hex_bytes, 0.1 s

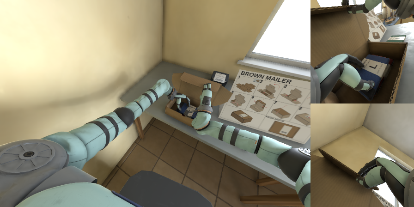R 250 395 447, 27 21 94, 13 -97 18, 3, tips 13 36 103, 18 50 105, 6 52 105. L 165 552 444, 26 88 -40, -90 7 -44, 48, tips 17 -11 104, 18 -72 105, 5 -71 104. Base. Head 21 44. Camera 608, -2 75 66, 100 3 0

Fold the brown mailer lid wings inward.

8158267D6866802821EFA8067D47FD80483780580D8278008008008008008008005B8800800800800800800800800800800800800800800
